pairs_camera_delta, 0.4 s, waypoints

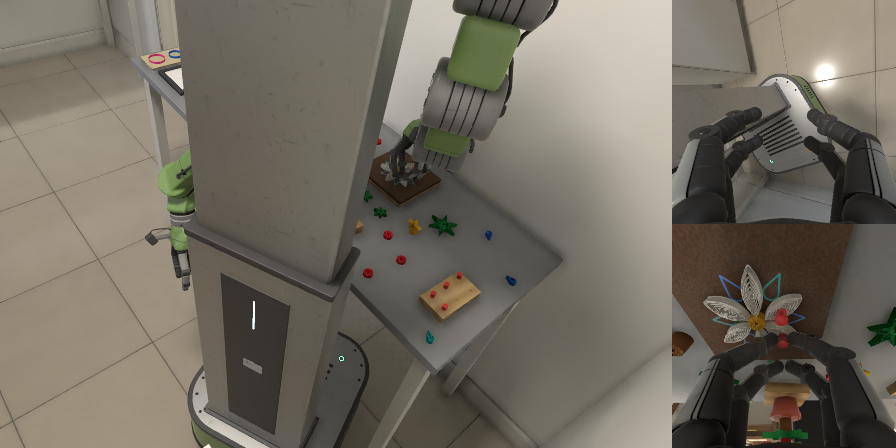R 170 -127 1248, -38 77 51, 64 62 -45, 9, tips 18 -13 146, 18 12 146, -18 8 145, -18 -8 145. L -367 134 1225, -3 92 39, -49 -35 80, 50, tips 18 33 147, 18 -33 147, -18 -33 147, -18 33 147. Base. Camera 1630, 13 -67 -73

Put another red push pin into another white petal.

R: position x=+2 y=-9 z=-9 rotation rx=-0.1 ry=+0.1 rz=+0.2 grip=+12 thumb thumb_x=+0 thumb_y=-6 thumb_z=+0 index index_x=+0 index_y=+6 index_z=+0 middle middle_x=+0 middle_y=+9 middle_z=+1 ring ring_x=+0 ring_y=-8 ring_z=+1 | L: position x=+0 y=+0 z=+0 grip=+1 thumb thumb_x=+0 thumb_y=+0 thumb_z=+0 index index_x=+0 index_y=+0 index_z=+0 middle middle_x=+0 middle_y=+0 middle_z=+0 ring ring_x=+0 ring_y=+0 ring_z=+0 | base forward=+0 left=+0 turn_left=+0.0
